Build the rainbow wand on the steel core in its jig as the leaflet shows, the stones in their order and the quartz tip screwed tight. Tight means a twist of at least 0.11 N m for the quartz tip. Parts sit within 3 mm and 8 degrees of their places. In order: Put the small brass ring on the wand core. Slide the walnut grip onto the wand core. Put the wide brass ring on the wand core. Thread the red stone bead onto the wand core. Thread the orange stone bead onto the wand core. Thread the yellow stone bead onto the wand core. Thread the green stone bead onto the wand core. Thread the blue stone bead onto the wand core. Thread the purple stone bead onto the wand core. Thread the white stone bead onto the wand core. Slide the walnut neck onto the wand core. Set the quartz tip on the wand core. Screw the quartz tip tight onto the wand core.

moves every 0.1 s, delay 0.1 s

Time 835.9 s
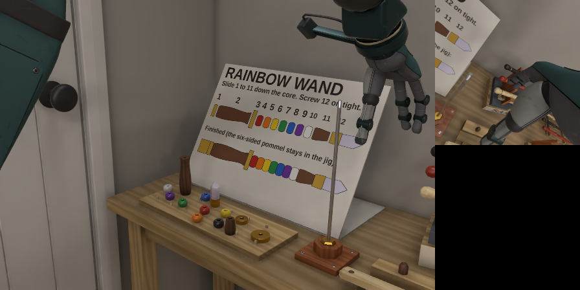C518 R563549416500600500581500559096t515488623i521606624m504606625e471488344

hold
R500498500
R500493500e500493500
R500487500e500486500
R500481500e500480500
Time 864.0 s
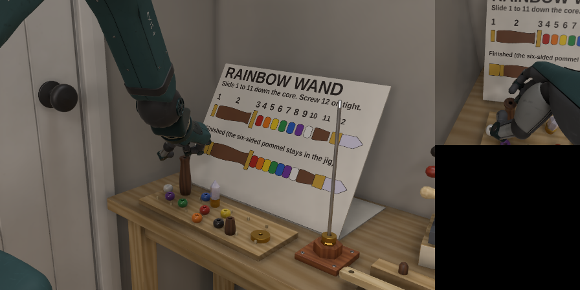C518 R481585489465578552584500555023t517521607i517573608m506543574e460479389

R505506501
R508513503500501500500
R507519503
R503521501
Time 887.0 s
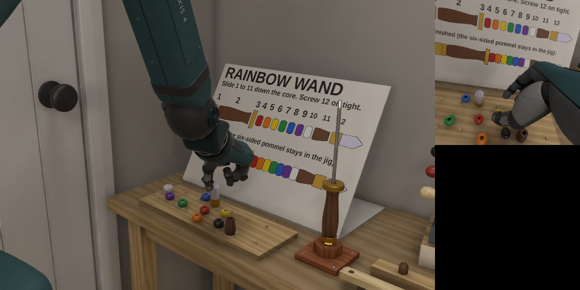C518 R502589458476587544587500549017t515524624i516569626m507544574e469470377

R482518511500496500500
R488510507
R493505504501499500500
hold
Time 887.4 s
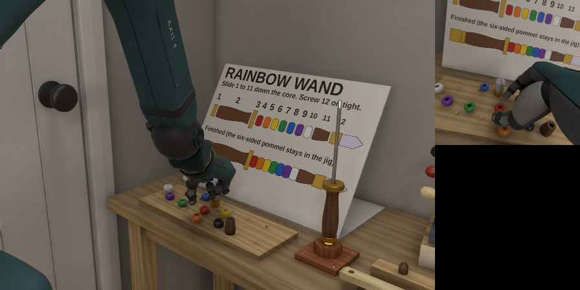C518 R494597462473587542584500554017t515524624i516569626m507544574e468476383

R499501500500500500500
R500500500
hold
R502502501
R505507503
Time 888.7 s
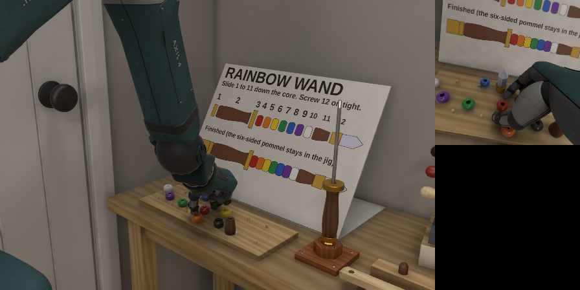C518 R496603464474587542585500553017t515524624i516569626m507544574e470481387

Rt500505500i500494500
hold
Ri500494500
Rt499504500i500494500
Rt499504500i500494500
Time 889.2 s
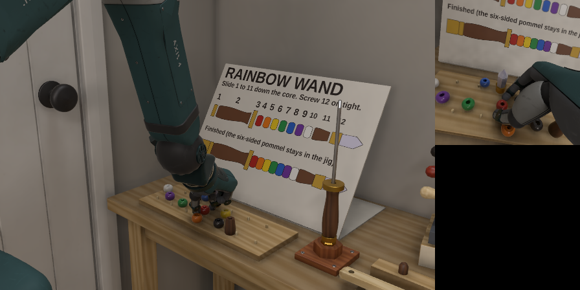C518 R496603464474587542585500553010t516528624i516564626m507544574e470481387

Rt500501500i500497499
R500501500t501505499i501494498m500500498
Rm500500497
Rt500507498i501493498
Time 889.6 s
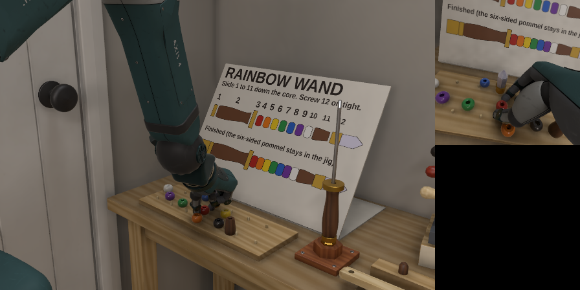C518 R496603464474587543585500553008t516529625i515561626m507544573e470481387

Ri501494499m500500497
R500499500t499505499m500500497
R500494500
R501487499
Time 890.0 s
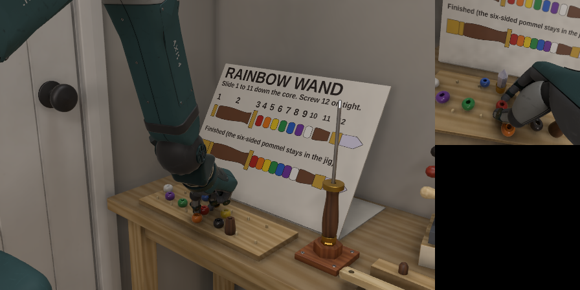C518 R496603464474587542585500553008t516529624i516561626m507544570e470481387

R503480498500501500500t500506499
R509473494500502500500
R518465487500504500500
R526459481500506500500
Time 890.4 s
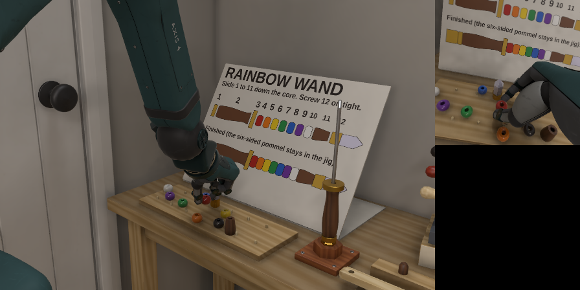C518 R497595463474587543585500552008t515529625i516560626m507544569e469475383

R530456479500507500500
R530456478499507500500
R531456478499507500500
R532456478500507500500
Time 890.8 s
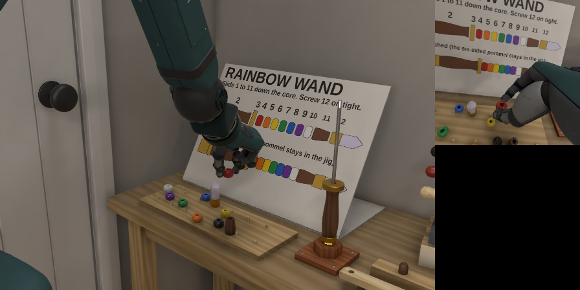C518 R509578455478586545590500544008t515529625i516560626m507544569e469463370

R532456478500507500500t501507498m500500499
R531456478500507500500i501494498
R531456477500507500500m500500498
R532456477499507500500
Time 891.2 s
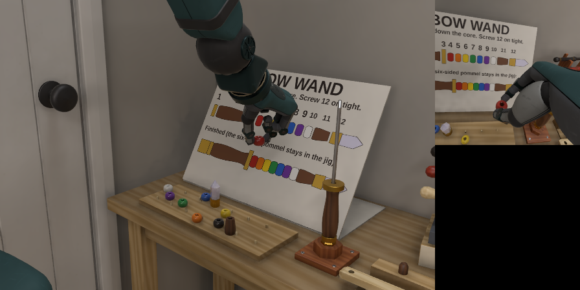C518 R522559446483586547594500534008t516529625i516561626m507544568e467454357

R532457478499507500500
R532460477500508500500t500506499
R533466477500508500500t500505499i500495499
R532476477500507500500m500500501
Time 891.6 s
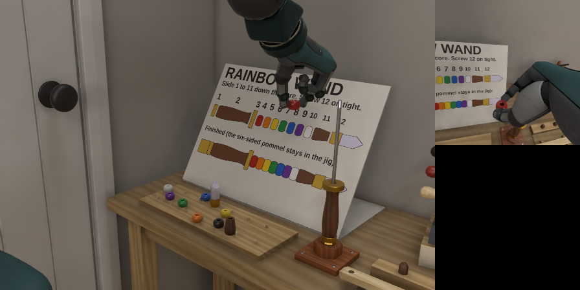C518 R536539435489586549597500522008t516529625i516561626m507544567e464448345

R529488480500506500500t500506499
R523497483500505500500
R516501489500503500500
R509502493500502500500
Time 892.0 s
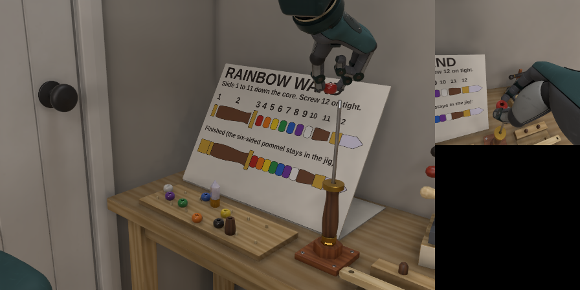C518 R546535429492586550599500515008t516529625i515561626m507544567e465448343

R504502497
hold
hold
R501501499
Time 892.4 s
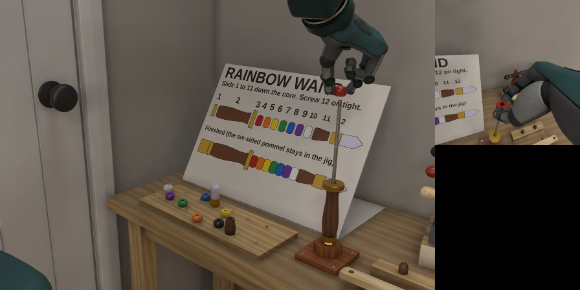C518 R548535427493586550599500513008t516529625i515561626m507544567e466448343

R501504499
R501507500
R501508500
R500505500
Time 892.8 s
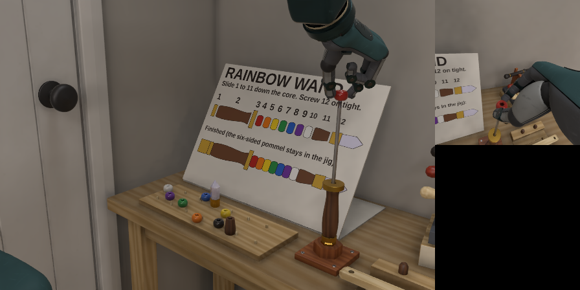C518 R549537427494586550599500513008t516529625i515561626m507544567e467449344

hold
hold
hold
R500512500
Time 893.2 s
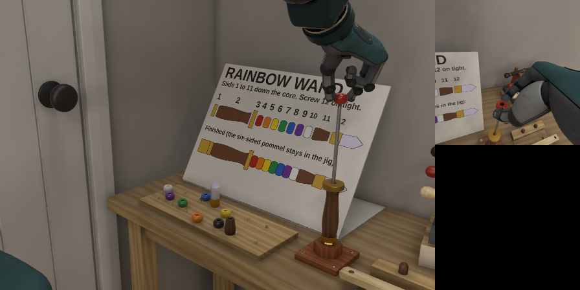C518 R549538427494586550599500513008t516529625i515561626m507544567e467449344

R500525500
R501538500
R501544500
R500548499500500500500
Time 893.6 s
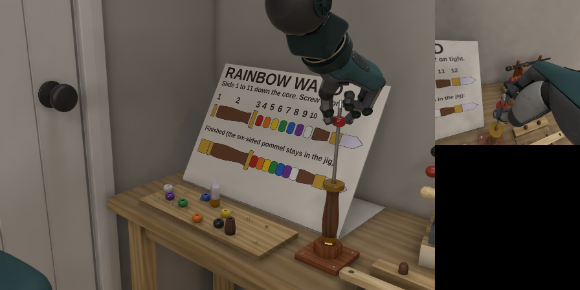C518 R549550427493587550599500513008t516529625i515561626m507544567e471451347

R500546500
R500538499
R500528499
R500518499
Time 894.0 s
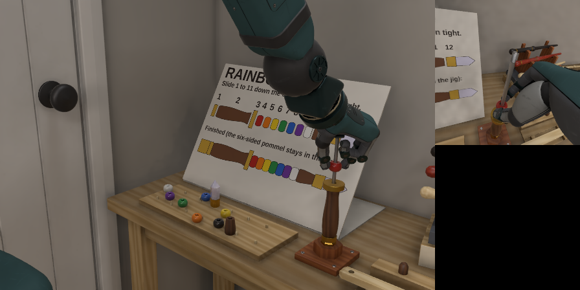C518 R549567427493587550599500513008t516529625i515561626m507544567e478458354

R500511500
hold
R500501500
hold
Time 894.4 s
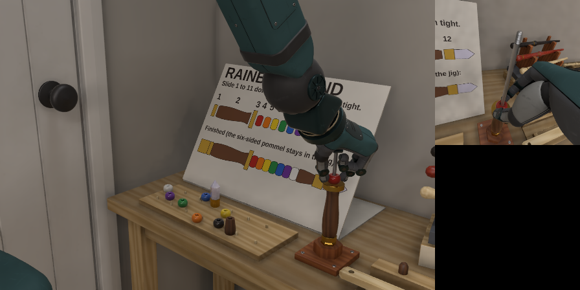C518 R549571427493587550599500513008t516529625i515561626m507544567e481460356

hold
Rt500503499i501497499
Rt499500500i500500501
Rt500498500i500502500
Rt500496500i499504500
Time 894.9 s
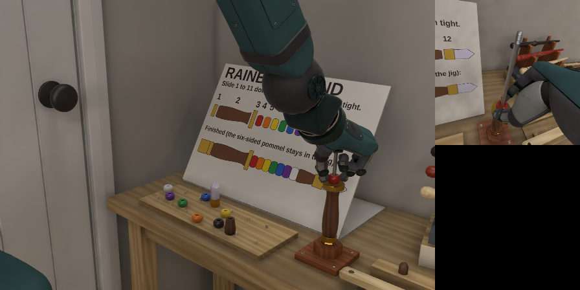C518 R549571427494587550599500513009t516529625i515562627m507544567e481460356

Rt500492500i499510499m500500502
Rt500494500i500508499m500499503
Rt500499500i500504499m500499504
Rm499499503
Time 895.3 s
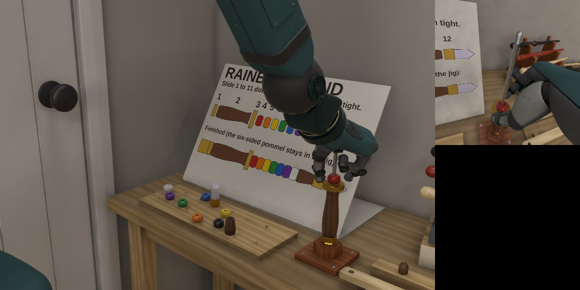C518 R549571427494587550599500513020t516522625i515570626m507543570e481460356

R500495496i500499500m499500502
R501486491500501500500m499500502
R502473489500502500500
R501459493m500501502
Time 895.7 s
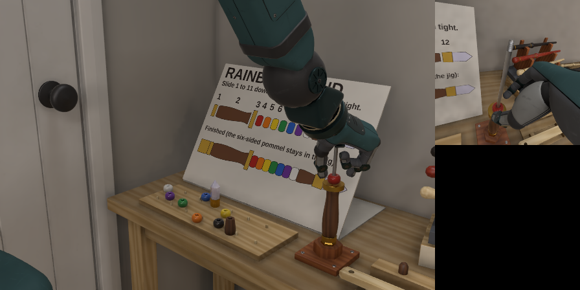C518 R549567425494587550599500512017t516524625i515570626m506543573e480459355

R500449497
R500443499
R499442500500500500500
R497442502501500500500
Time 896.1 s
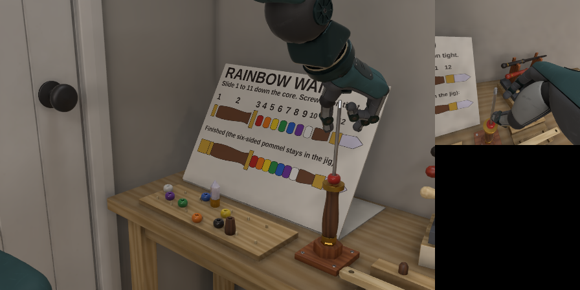C518 R549546423495587550599500511017t516524625i515570626m506544574e471451346

R486453509502498500500
R470471519502495500500
R458491527503493501500
R454506529503492501500
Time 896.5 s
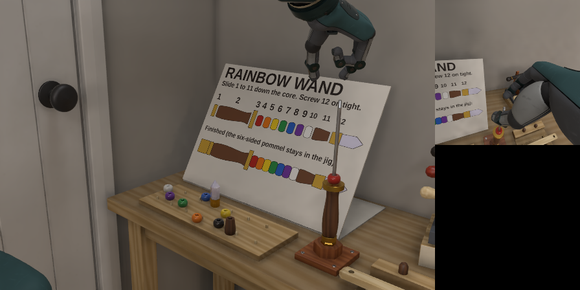C518 R541529428493585552599499515017t516524625i515570626m506544574e461446340

R456520527503493501500
R461534522504494501500
R466545518504495501500
R470550515503496501500
